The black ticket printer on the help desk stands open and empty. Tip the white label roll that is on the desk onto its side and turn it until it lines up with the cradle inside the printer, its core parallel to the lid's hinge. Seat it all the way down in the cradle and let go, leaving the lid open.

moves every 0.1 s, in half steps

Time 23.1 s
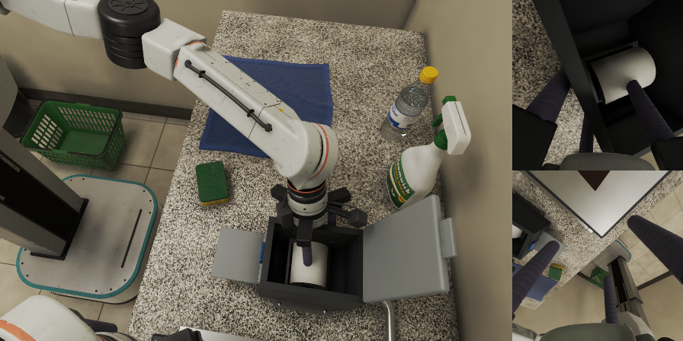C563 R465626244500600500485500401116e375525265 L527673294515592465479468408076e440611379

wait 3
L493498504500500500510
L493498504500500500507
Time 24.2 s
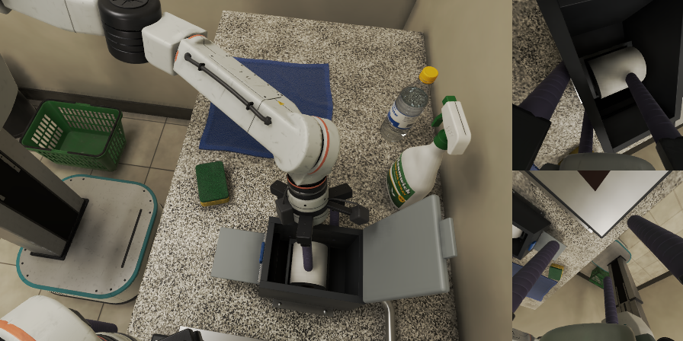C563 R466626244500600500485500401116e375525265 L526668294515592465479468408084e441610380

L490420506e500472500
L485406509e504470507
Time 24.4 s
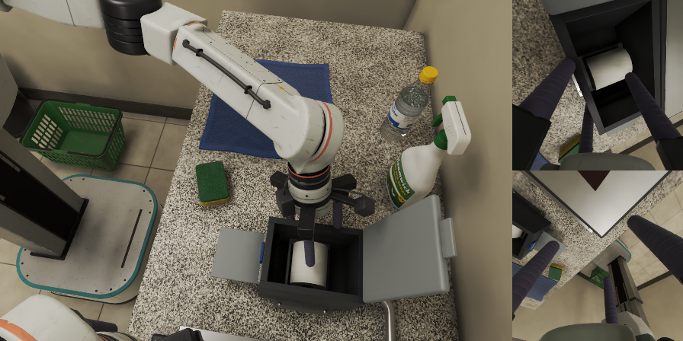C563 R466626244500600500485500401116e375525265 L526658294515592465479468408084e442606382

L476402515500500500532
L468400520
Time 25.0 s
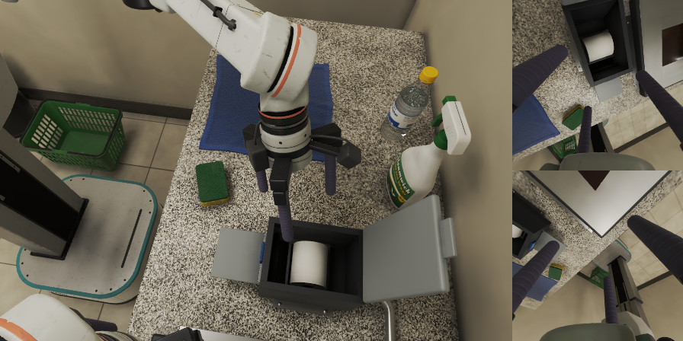C563 R465626244500600500485500401116e375525265 L515635301516592465479468408116e447597401

L476488515e502498518
L488496507e499504503
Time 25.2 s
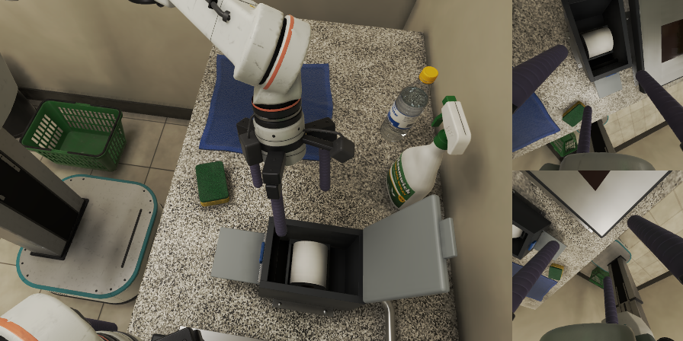C563 R465626244500600500485500401116e376525265 L512633303515592464479468408116e447597404

hold
hold
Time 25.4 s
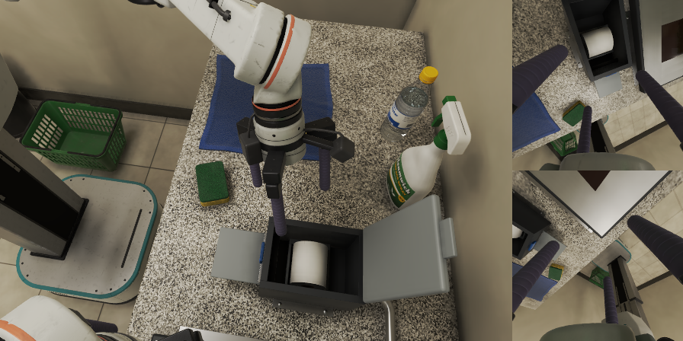C563 R466626244500600500485500401116e375525265 L512633303515592464479468408116e447597404

L497498502
hold
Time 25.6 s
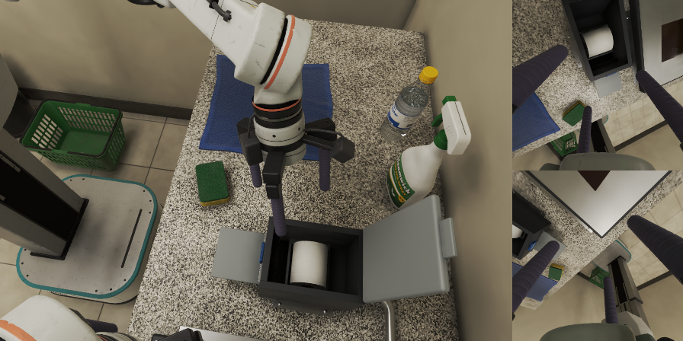C563 R466626244500600500485500401116e375525265 L512633303514592465479468408116e447597404

hold
hold
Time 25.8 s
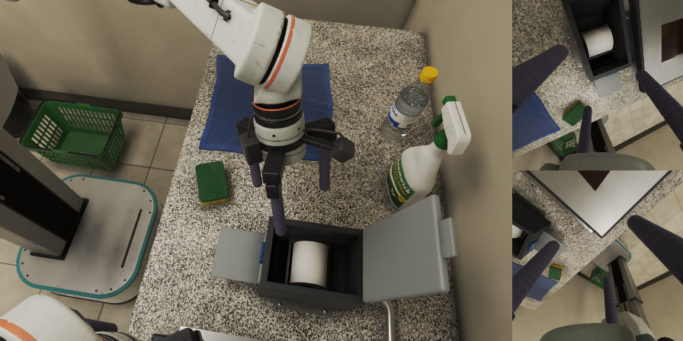C563 R465626244500600500485500401116e375525265 L512633303514592465479468408116e447597404

hold
hold
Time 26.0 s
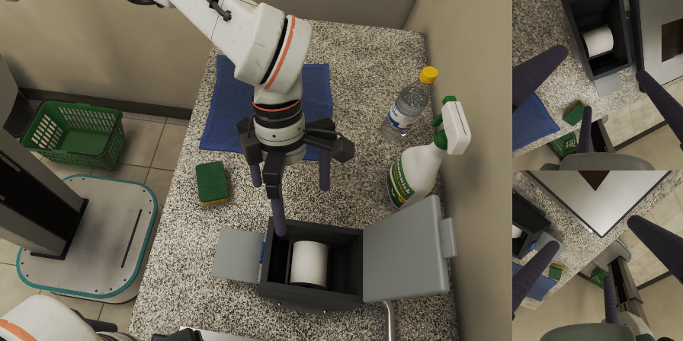C563 R466626244500600500485500401116e375525265 L512633303514592465479468408116e447597404

hold
hold
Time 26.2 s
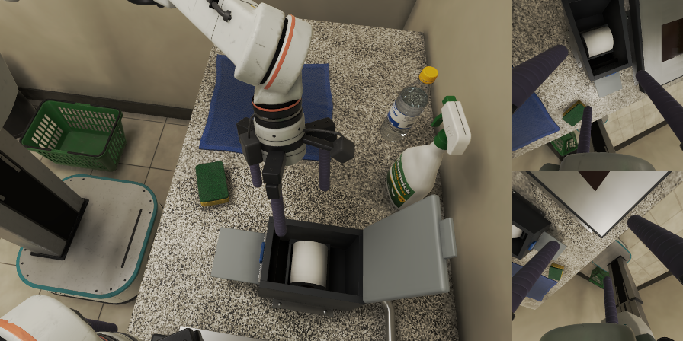C563 R466626244500600500485500401116e375525265 L512633303514592465479468408116e447597404

done
